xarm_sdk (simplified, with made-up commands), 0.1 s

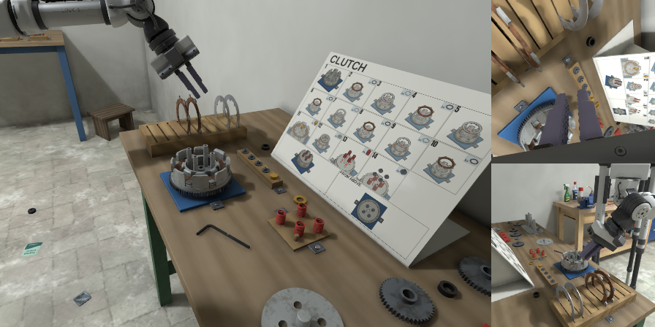R 737 -130 162, 7 -62 -78, 48 -67 57, 12. Base. Camera 71 -459 392, 83 25 -51, 31 -95 5
arm.set_servo_cartesian([737.4, -129.9, 161.7, 144.0, 14.4, 25.2])
arm.set_gripper_position(95)
base.move(0.0, 0.0, 0.0)

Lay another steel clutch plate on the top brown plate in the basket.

arm.set_servo_cartesian([770.5, -130.1, 165.9, 153.6, 14.9, 31.1])
